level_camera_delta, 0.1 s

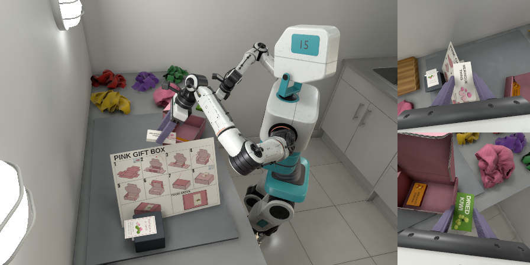R 101 917 1358, -47 87 18, 35 0 94, 55. L -106 712 853, -49 87 -3, -6 1 100, 54. Base. Camera 1932, 4 63 78, 100 -6 0

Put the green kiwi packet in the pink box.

R482500450499500500499 L524501549500511499498 B500500500
